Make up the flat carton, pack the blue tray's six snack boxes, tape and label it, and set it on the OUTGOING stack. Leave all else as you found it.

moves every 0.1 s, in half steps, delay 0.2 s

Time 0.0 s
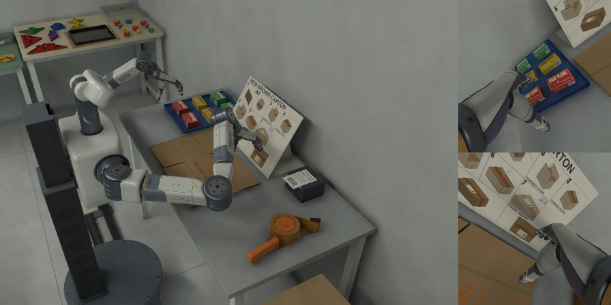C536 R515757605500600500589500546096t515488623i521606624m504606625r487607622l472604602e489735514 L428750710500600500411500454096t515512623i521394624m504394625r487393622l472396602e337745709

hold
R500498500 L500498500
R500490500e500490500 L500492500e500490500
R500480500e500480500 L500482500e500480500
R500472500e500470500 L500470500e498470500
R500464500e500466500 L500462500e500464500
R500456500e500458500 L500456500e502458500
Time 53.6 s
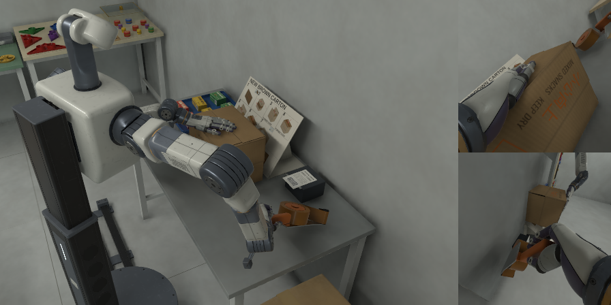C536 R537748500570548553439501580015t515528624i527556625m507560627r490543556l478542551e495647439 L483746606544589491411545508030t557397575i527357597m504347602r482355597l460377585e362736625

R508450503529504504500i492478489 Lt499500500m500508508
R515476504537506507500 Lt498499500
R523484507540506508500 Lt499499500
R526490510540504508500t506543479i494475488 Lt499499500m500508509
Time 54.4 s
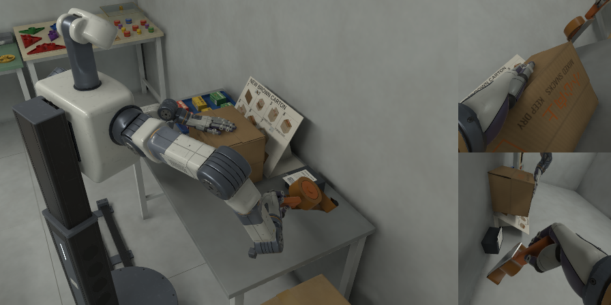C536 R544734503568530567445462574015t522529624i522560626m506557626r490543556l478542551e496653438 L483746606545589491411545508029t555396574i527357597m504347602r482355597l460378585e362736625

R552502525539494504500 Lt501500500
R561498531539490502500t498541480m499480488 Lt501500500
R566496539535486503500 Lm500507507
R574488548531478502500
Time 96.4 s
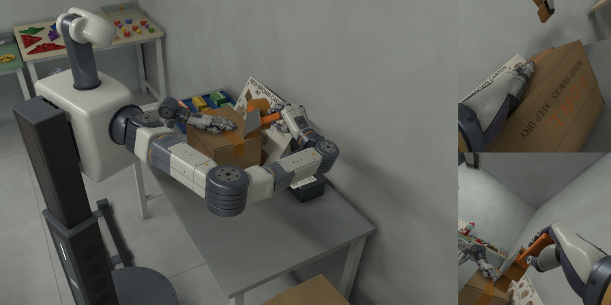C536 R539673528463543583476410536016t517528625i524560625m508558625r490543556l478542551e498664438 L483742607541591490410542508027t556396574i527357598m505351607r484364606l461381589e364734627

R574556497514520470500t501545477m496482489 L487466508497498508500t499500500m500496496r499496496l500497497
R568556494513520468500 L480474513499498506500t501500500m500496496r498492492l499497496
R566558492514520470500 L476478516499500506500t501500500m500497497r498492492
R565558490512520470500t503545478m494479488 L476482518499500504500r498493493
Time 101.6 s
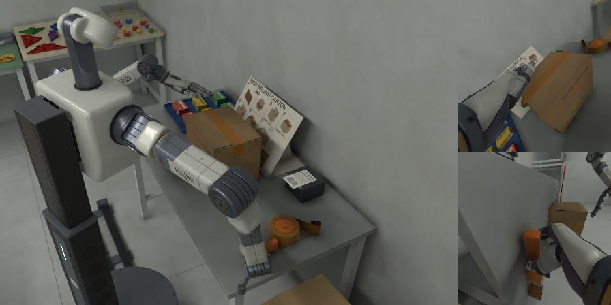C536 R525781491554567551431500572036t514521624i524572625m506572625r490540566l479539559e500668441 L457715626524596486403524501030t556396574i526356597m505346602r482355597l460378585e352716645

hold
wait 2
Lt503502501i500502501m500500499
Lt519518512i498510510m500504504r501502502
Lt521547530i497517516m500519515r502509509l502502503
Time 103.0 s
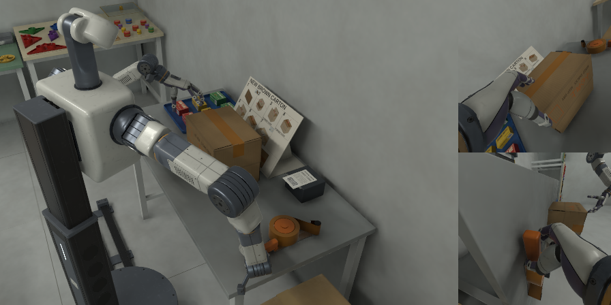C536 R525780491554567551431500572036t514521624i524572625m506572625r490540566l479539559e500667441 L457716626524596486403524501096t518510624i521398625m504393625r487392621l471393601e352716645

R500424500 L496502517484500490500m500506500r500504500
R498414500e455436466 L495502519482502488500m500505500r500504500l500504502e478518485
R513412516493512497500 L495502521482502487500r500504500
R541412544482532488500 L499502518482500488500t500499500i500493498m500501500
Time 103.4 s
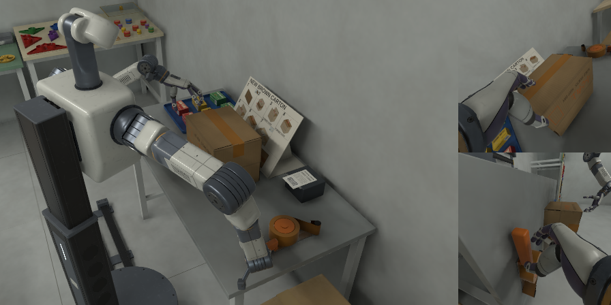C536 R525769491554567551431500573050t515515624i524579625m506579625r490540566l479539559e494657435 L457716628528594479404528499086t515503624i521404627m504400625r487398622l472399604e348718643

R559418574476544485500 L499502518480500489500t500492501i500496499m500501500
R564432594478540489500 L496504517480500489500t501500500i500496498
R562444606485532496500 L496504517482498488500t500502500i501499499
R557450615490524499500 L498502514482498488500
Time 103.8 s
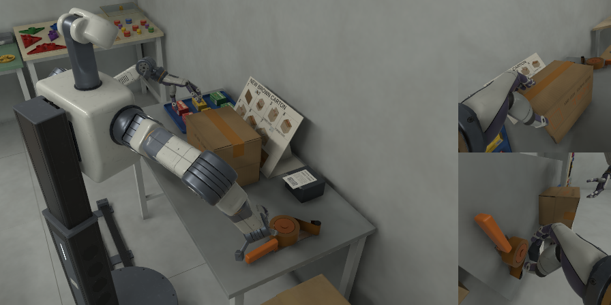C536 R534752500568567529449515585050t515514624i524579625m506579625r490540566l479539559e485648431 L456716631535587466407536495082t515499625i520402627m504403625r487402622l472402606e344721640

R549454614492520503500 L498502514484500488500i500497498
R540452619493516507500e561534546 L496504515484500488500i500496498
R528452621496512511500e557558544 L496504515482498488500
R519448627498506514500e553588545 L496504513482498487500t500496500i500493498m500502500l500497499
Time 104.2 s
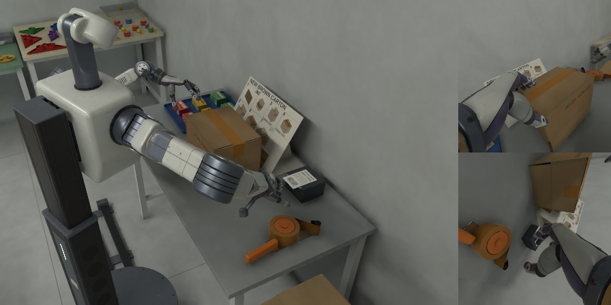C536 R546741526570570510465522591050t515514624i524579625m506579625r490540566l479539559e496654438 L456716634543578455411543489084t515503625i521405627m504403625r487402622l472402606e342724637

R513446626499504518500e553606557 L496504513482498487500t500486501i500498499m500504500
R503444629499502522500 L496504513482500487500t501477501i500504501m500506500l500499500
R494448626498502527500 L496504517482500488500t500505499i500497498m500498500l500502501
R486448627498502531500 L494506517484500488500
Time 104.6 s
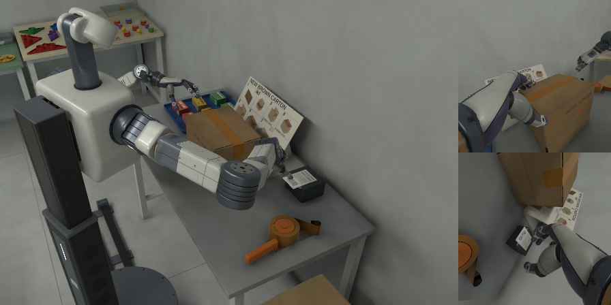C536 R549732548563578507466519592050t515514624i524579625m506579625r490540566l479539559e507674450 L455716636550569447414549483075t515495625i521405627m504406625r487402622l472400605e341728633

R480448624499502533500 L494506517484498486500
R472448623500502538500 L494506517482498487500
R465448620501502544500 L494506517482498487500
R459450619502504552500 L494508517482500487500
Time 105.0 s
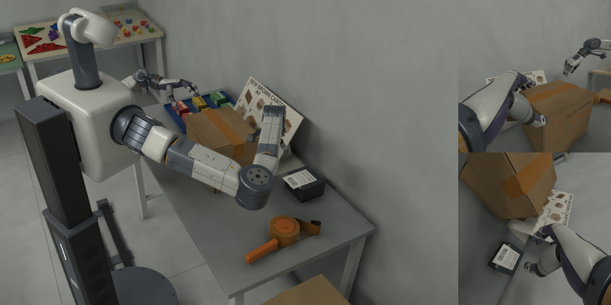C536 R545722574544590506463512592050t515514624i524579625m506579625r490540566l479539559e517689476 L455717639556557440419554476083t515502624i520405627m504403625r487402622l472402606e341732628

R454456610503506560500 L494510517482500488500i501494498
R447462595506510568500 L494508517484500488500
R446470575513514575500 L495508519484500486500i501495498
R451482550517518576500e486532530 L493508519484500486500i500496498
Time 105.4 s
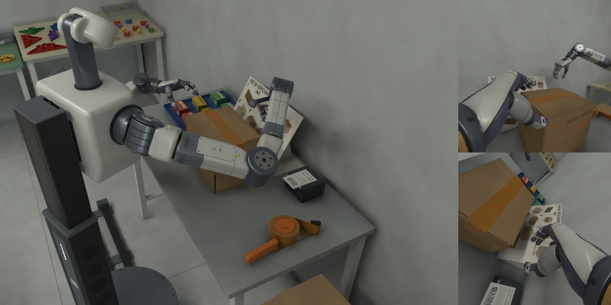C536 R535712598506600507465496593050t515514624i524579625m506579625r490540566l479539559e520692502 L454718643561544434424558469085t515503624i521404627m504403625r487402622l472402606e343736624

R459496522523520575500e483548492 L495510519482500487500i500496498
R465506499529522575500 L495510519482500487500i500496498
R468516478533522570500 L495510519484500486500
R472526462538524567500 L493510521484500486500
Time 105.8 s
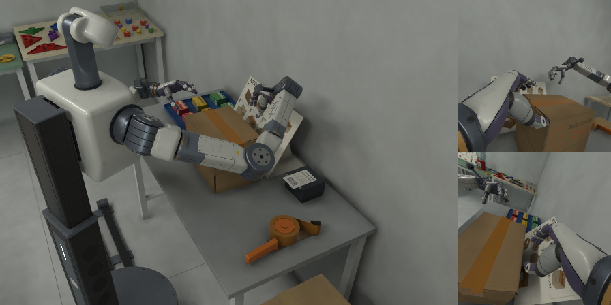C536 R523708608456587522486469594050t515514624i524579625m506579625r490540566l479539559e516702503 L453719647564529429430560461085t515503624i521404627m504403625r487402622l472402606e347739620

R476534447542526565500 L493512523484500486500i500495498
R482542432548526562500 L495512523482502487500
R482550420553528557500 L496512525482502488500
R485558409556530552500 L496512525482502488500
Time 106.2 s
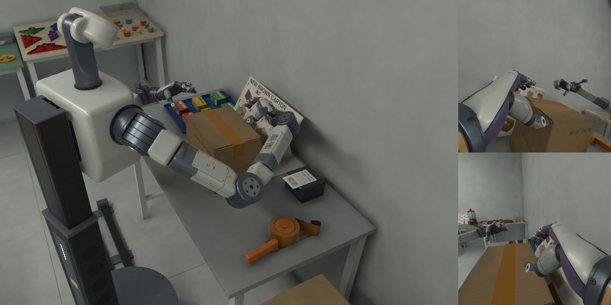C536 R517712601429548551522446581050t515514624i524579625m506579625r490540566l479539559e502722487 L451721651566514427436562454085t515503624i521404627m504403625r487402622l472402606e352741617

R488552419549528541500e352600482 L495512521486500490500
R493534451530516524500e403560500 L496506513493500493500
R498510484e464520505
Re496502503
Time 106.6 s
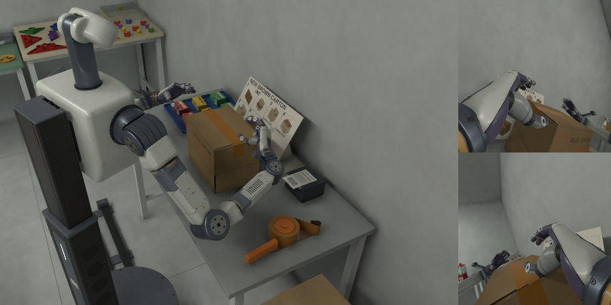C536 R514720585433502574556435551050t515514624i524579625m506579625r490540566l479539559e475741481 L451723656567500425441561448085t515503624i521404627m504403625r487402622l472402606e356742616

L502502500500500500500
hold
B502505492
B505514476
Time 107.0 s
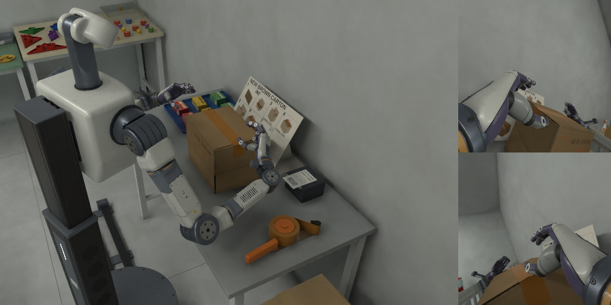C536 R514721584433500575556434550050t515514624i524579625m506579625r490540566l479539559e475742482 L451723656566500425441562448085t515503624i521404627m504403625r487402622l472402606e356742616

B509525458
B511533445
B511537439
B509537440
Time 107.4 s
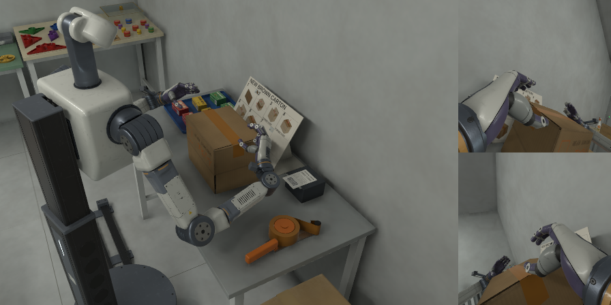C536 R516721579441500581561434544050t515514624i524579625m506579625r490540566l479539559e466742481 L460723657558500419436562454085t515503624i521404627m504403625r487402622l472402606e362742627

B506531449
B503521465
B501509485
hold
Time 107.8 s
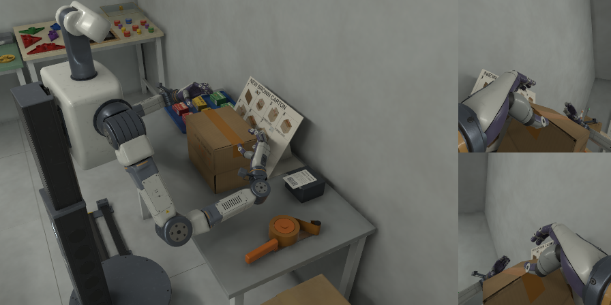C536 R514721571453500588567434535050t515514624i524579625m506579625r490540566l479539559e451742481 L470723656546500411430562463085t515503624i521404627m504403625r487402622l472402606e370741641

hold
hold
hold
R498500502
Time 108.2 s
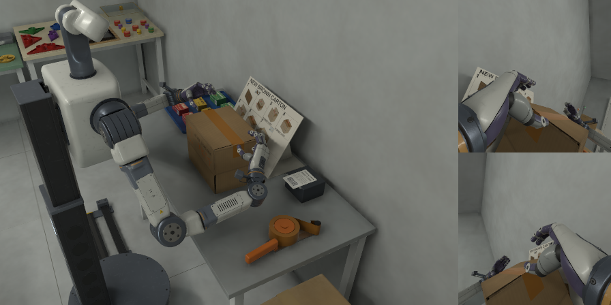C536 R515721570454500589567434534050t515514624i524579625m506579625r490540566l479539559e451742481 L471723656545500411430562464085t515503624i521404627m504403625r487402622l472402606e370742641

hold
hold
hold
Rt500498500i500503500
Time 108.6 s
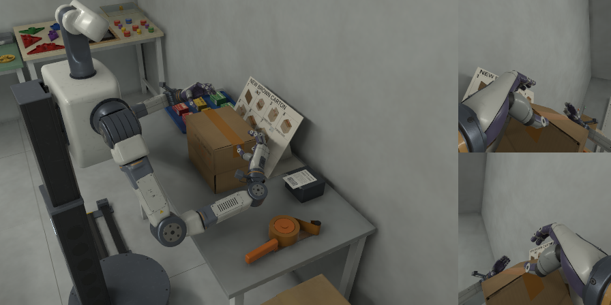C536 R514721570454500589567434534050t515514624i524579625m506579625r490540566l479539559e451742481 L471723656545500411430562464085t515503624i521404627m504403625r487402622l472402606e370742641

Rt500487501i500516499m500509500r500499505l500500501
Rt499470497i498530494m499522497r498509529l501500515
Rt499459488i497538487m498540489r495545547l497520541
Rt500464483i497533485m498537487r494578536l492562539
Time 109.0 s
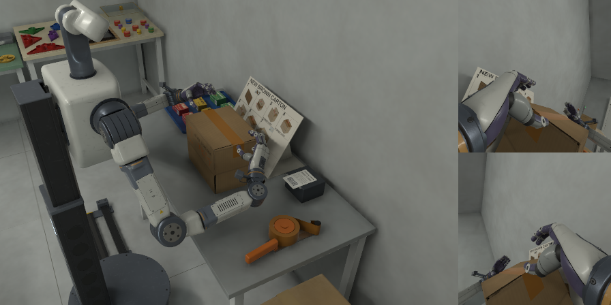C536 R514721570454500589567434534077t515501625i524595624m506589625r490540576l479538563e451742481 L471723656545500411430562464085t515503624i521404627m504403625r487402622l472402606e370742642

Rt500478485i499521488r498573511l489583508
Rt501491491i500510493m499513491r502547491l494561487
Rm500507495r503519491l499525484
Rm500504497r502510495l500509491
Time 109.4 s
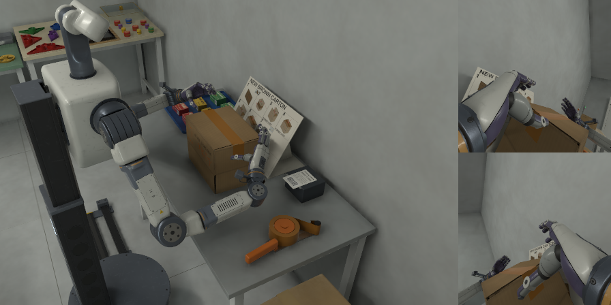C536 R514721570454500589567434534096t515465608i521628609m504625612r485617612l470609598e451742481 L471723656545500411430562464085t515503624i521404627m504403625r487402622l472402606e370742642

R498516500t500507507i500488510m500489510r501491508l503491508 L500516502
R496542503t500512510m500488510r500489509l502492508 L499544504
R495566505i500487510m500487510r500487509l502491508 L499564506
R497572505500502500500t500509506i500486509m500487508r500488508l501489508 L499572506500502500500
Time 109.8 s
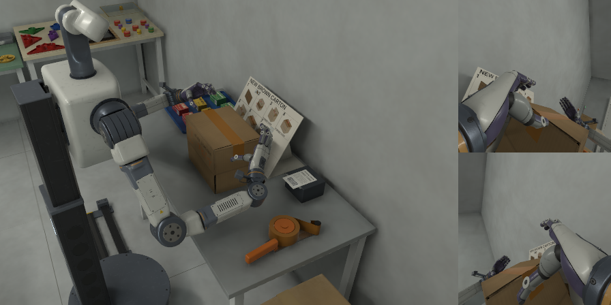C536 R514723570454500589567434534096t515467610i521624612m504625614r487624611l471617592e450742482 L471725656545500411430562464085t515503624i521404627m504403625r487402622l472402606e371742641

R494570511i500487508m500487507r500489507l500490507 L503570495
R487564522t500504502i500485506m500487504r500489505l500490507 L511564480
R482556531t500504502i500487503m500488502r500488502l500492505e496508527 L516556469
R483546533t500506503m500494500r500490500 L517546467
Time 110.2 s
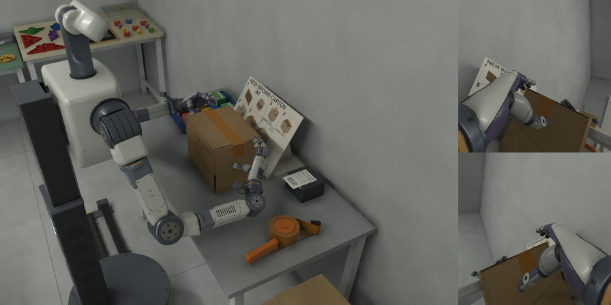C536 R512739573455500589568434533096t515479619i521605624m504606625r487607621l472604603e447745488 L472741655545500411430562465085t515503624i521404627m504403625r487402622l472402606e375742639

R486532530t500508504m500495500r500495500l500498501 L516532469
R486516528t500512504r500498500l500499501 L514516472
R489502520t500511503 L509504480
Rt500503501i500498500m500497501 Li501496498
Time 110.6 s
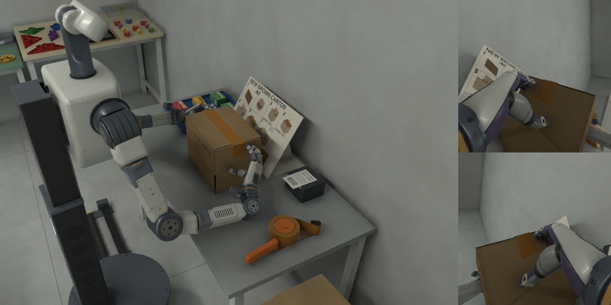C536 R510746579455500589568434533096t515486622i521596626m504599625r487598622l472598606e446746493 L475747650544500410430562465085t515504624i521404627m504403625r487402622l472402606e378743636

R492500511t500514503i500492501m500492501 Li501495497
Rt500516503i500490501 Lt499499501i501494496m499500501
Rt500516503 Li500495496
R492494511498496500500t500516503i499492501m500494501 L504496487498502502500t499498501i500501499
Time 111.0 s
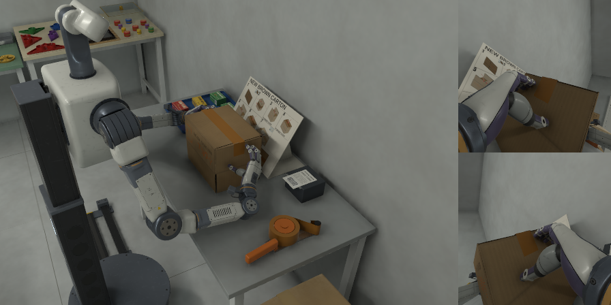C536 R510745579457499590568434532088t515494625i521595626m504599624r487598622l472598606e446746493 L475747649545500411430562464087t515504624i521402626m505403624r487402622l472402606e378743636

R494470511492496513500t500512502i499494501 L504472487492502515500i499504501
R491446509484498529500t500509501i500496500 L504446485486502528500i500504502m500499502e444510502
R489444508478498542500t501507501i500496501 L499440480480502541500t502498500
R489458506475498548500t501508501e510470418 L497456478475502548500i500501501
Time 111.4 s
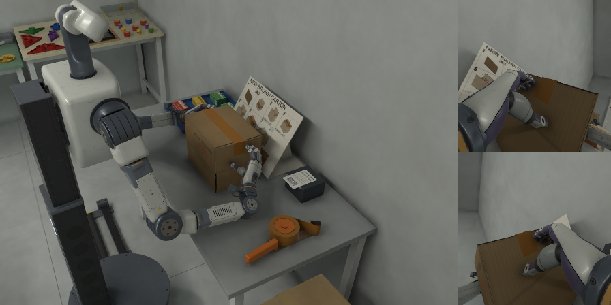C536 R510742579456500590572440535074t514503627i521591626m503594625r487598622l472598606e445746488 L475744650545500411426555462087t513504624i521402624m503404625r487402622l472402606e372744636

R491474505473498552500t501506501e526458413 L499472478471502553500t502498500
R491486505474498554500t501508501i500495500 L502482475471502553500t503498500
R490498503474496554500t501511501i500493500m500496500 L500494474471502553500
R490506501473496552500t501512501 L498502472471502553500
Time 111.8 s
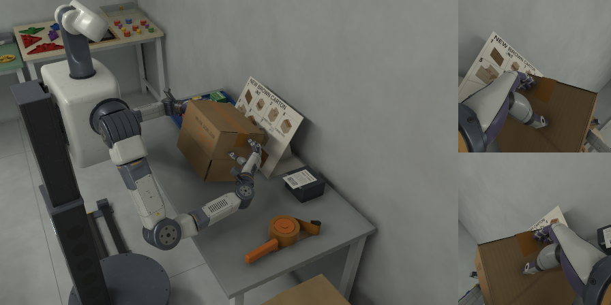C536 R510734578456500590587474542073t515504627i521591627m504593625r487598622l472598606e449738471 L474736648546500411413520455086t513503624i521403625m504403625r487402622l472402606e358742643

R488518502472496555500t501511500 L498514472471502553500t503498501
R490528501472496555500t500507500i500495500m500499500 L500524470471502553500
R490540501471498553500t500504500i500497500e570416467 L502536469471502553500m500501501
R490550499471498553500t500501500i500499500m500502500e564424482 L501544467471500553500
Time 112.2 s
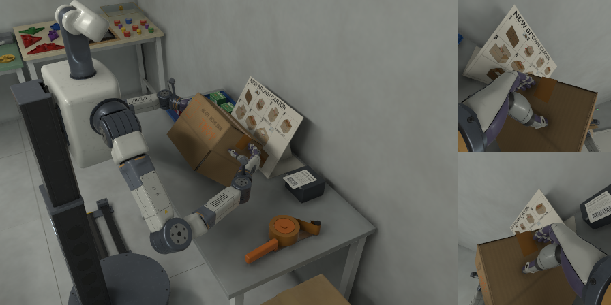C536 R510738576455499589587522544069t515507627i521590626m504591625r487598622l472598606e461723458 L473739646546501411415473455085t515503624i521403626m504402626r487402622l472402606e350734654

R490560498471498553500t500497500i500501500m500503501e558436495 L501552465469500553500
R490564498471498553500t500495500i500503500m500504501 L501558465469500553500t503499501
R490560498471498553500t500493499i500504500 L501556467469502553500
R490548498472498555500t500492498 L501544467469502553500t503499500m501502500
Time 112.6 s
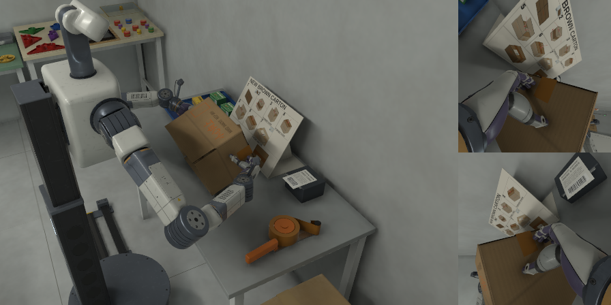C536 R510748574454500589574555538070t515506627i521589626m504592625r487598622l472598606e472710456 L472748643547500412430440462085t515503625i521403626m504402626r487402622l472402606e351727661

R490522498472498555500t500496499i500501499 L501516467469500553500t501497500i500502500m500501500
R490494498471496553500t500503500i500498500m501501500 L502488469469500553500t500491501i500505501m500503500e535468533
R490484499471496553500 L502478471469500553500t500483501i500509501m500505501
R490488499472498555500t501500500i500500501 L504484471469502553500t500487501i500505501m500505501
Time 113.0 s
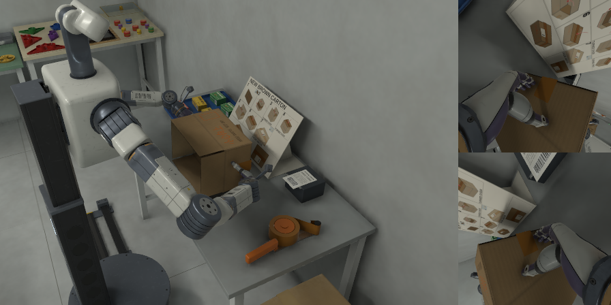C536 R510756571454500589547585525076t515501626i521592626m504593625r487598622l472598606e480702458 L471755640548500412458413476085t515503625i521404626m504402625r487402622l472402606e356722667

R490496499472498555500t501497500i500501500m500501501 L504492473469502553500t501491501i500502500m500504501
R490500501471498553500t501495500i500501500m500501501 L506498473471500553500t501497500i500499500m500502500
R492506503471498553500t500497500i500499500m500500501 L506504475471500553500t501500500i500498500
R492510503472498555500t500504500i500496500m500498501 L504512475469500553500t501501500i500497500m500501500
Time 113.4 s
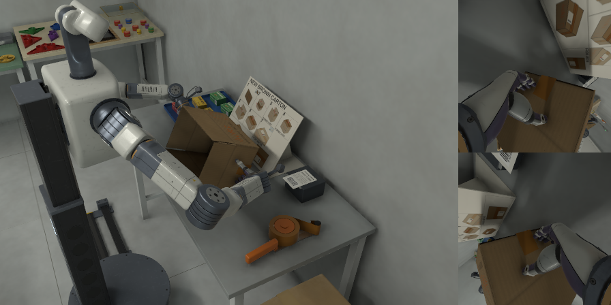C536 R510754569453500588512599506077t515502626i521593626m504595625r487598622l472598606e485698462 L471753637548500412493400496076t514497625i521408626m504403625r487402622l472402606e364718670

R493518505474498554500t501512501i500493501m500496501e526510553 L505518477469500553500t500502500
R491524505474498554500t501515501i500492501m500495501 L507522479469502553500t500503500i500497499
R491528507473498552500t500512501i500495500 L509528480469502553500
R491534507471498553500t500508501i500497500m500497500 L509532480469502551500
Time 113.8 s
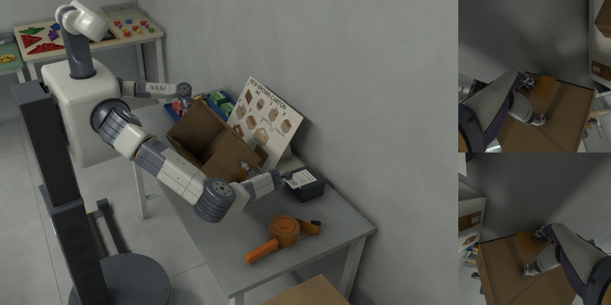C536 R510758567453501588475596486074t515504627i521590627m504596625r487598622l472598606e490700471 L471756635549500413530406516077t515497625i521407626m504404625r487402622l472402606e375718669

R491542509469498553500t500503500i500501500 L510538482469500551500t500504500i500498500m500500501
R490546512473496550500t500497500i500504500m500501500 L510542484471500549500t500503499
R490548512481496535500t499494499i500506499m500502500 L510546486479500533500
R490544514490498518500t499492499i500507499m500502500 L510542486488500516500t500500499m500501501
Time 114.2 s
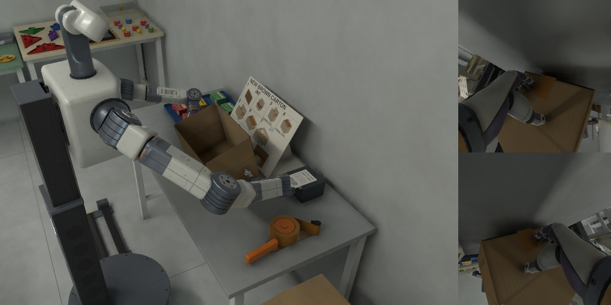C536 R510767566452500588439572467066t516508627i521586627m504592625r487598622l472598606e492706486 L471765634549501413564432535081t515500625i521404626m504403625r487402622l472402606e389719663

R490526512t499492498m500502500 L508526485497500505500t500501500
R490510512t499494499
Rt500496499i501505500m500503501
Rt500496499i501506499 Lt500499501
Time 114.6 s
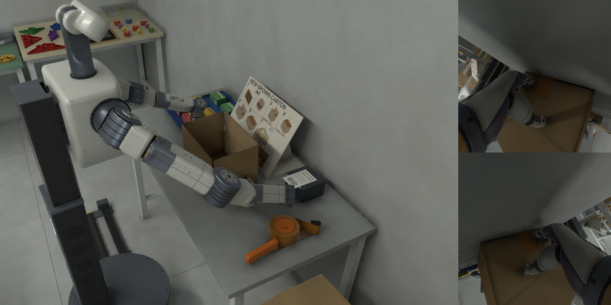C536 R510773565451501587435566463075t515500626i520589626m504592625r487598622l472598606e492710493 L471771634549501413569438538083t515503624i521404626m504406625r487402622l472402606e395720658

Rt500496499m500503500
R502490500t500498500i500503500 L502488500500500498500t501499500
R515468478504502497500t501498500 L489466524501500494500
R525440462505502493500t501498500 L480440541505498491500t500497500i500501500
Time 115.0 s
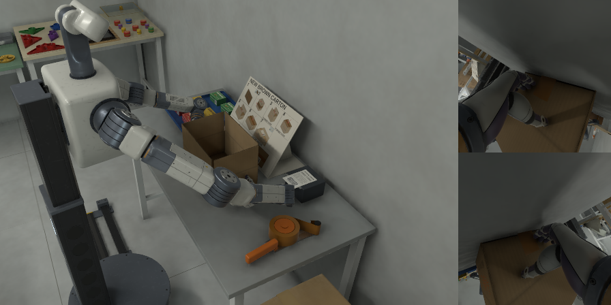C536 R509773565451501587435566463081t514498625i521594625m503592624r487598622l472598606e492710493 L471771634549501413569439538083t515503625i521404626m504406625r487402622l472402606e395720659

R524422458506502489500t500503500i500498500e508450430 L474422542506498489500t500502500i500499500m500499500e439472551
R514430472506500489500t500511502i500494501m500497501 L481430525504500489500
R506464487t500500499i500503499m500502500 L492462511
R502492498t500499500i500501500m500501500 L498492502500500498500
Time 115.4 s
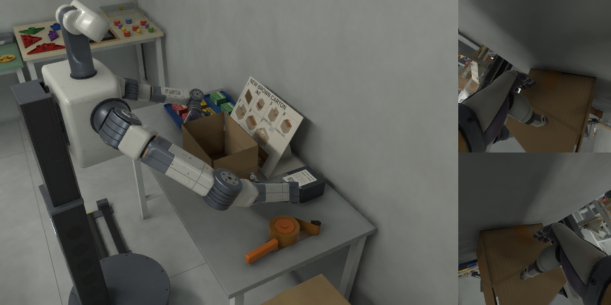C536 R514759558452501588439572466079t515500626i521592626m504595625r487598622l472598606e493702481 L467757641549500413564432536084t515503625i521404626m504403626r487402622l472402606e385715667

Rt500505500i500498500m500499500 L502502502
Rt500497499i500502500m500501500
R500498498504498497500t500489497i500510499m500509500r500507500l500506497 L496500503502502498500t500497500i500504500m500504500r500504500l500503501
R501490494521486481500t500477493i500523492m500520495r500517495l500516490 L482504513512510488500
